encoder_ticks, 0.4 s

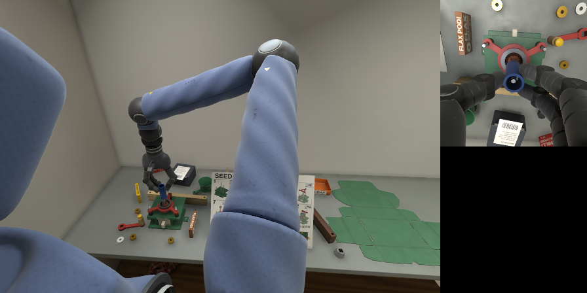R joints 116 7 -109 110 -66 19 96, 620 134 204, 0 0 -100, -12 99 0, 17, tips 0 -23 176, 15 17 178, -15 16 178. Torso joints 684. Base. Camera 10 -239 798, 84 16 -51, 19 -98 -1
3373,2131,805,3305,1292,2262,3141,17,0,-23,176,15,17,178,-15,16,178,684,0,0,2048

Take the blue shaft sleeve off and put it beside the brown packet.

3420,2138,829,3297,1274,2320,3132,2,0,-14,173,15,8,175,-15,9,176,685,0,0,2048
